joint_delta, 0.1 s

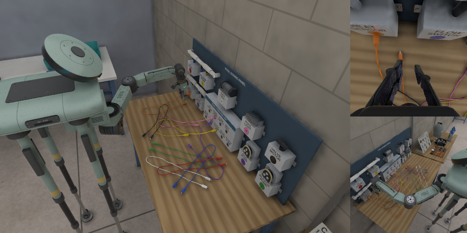R joints -67 96 85 71 -93 -87 -8, 801 319 101, 17 0 -98, 6 -100 1, 30. Torso joints 619. Base. Camera 225 -991 1072, 28 72 -63, 93 -36 0

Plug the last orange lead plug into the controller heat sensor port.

R531484508421518510549500
